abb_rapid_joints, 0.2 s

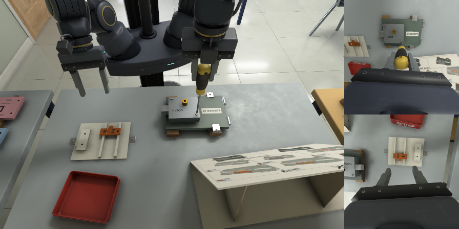R joints 38 4 46 118 141 -45 35, 430 -246 162, 38 -4 -93, -12 -99 0, 60. L joints -27 43 -2 55 -16 92 8, 539 47 239, -3 1 -100, 33 95 0, 33. Torso joints 421. Base. Camera 870 -126 582, -56 15 -82, 28 96 -2
T_ROB_R: MoveAbsJ [37.8,4.1,45.5,117.8,140.6,-45.2,34.7], vmax, fine, tool0;
T_ROB_R: g_MoveTo 60.4;
T_ROB_L: MoveAbsJ [-27.4,43.3,-2.2,55.2,-16.3,92.3,7.8], vmax, fine, tool0;
T_ROB_L: g_MoveTo 33.2;
Set_torso [421.4];
Set_base [0.0,0.0,0.0];

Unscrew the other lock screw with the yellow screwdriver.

T_ROB_L: MoveAbsJ [-25.2,43.1,3.5,55.7,-20.7,92.7,-19.9], vmax, fine, tool0;
T_ROB_L: g_MoveTo 23.6;
Set_base [0.1,-0.2,0.0];
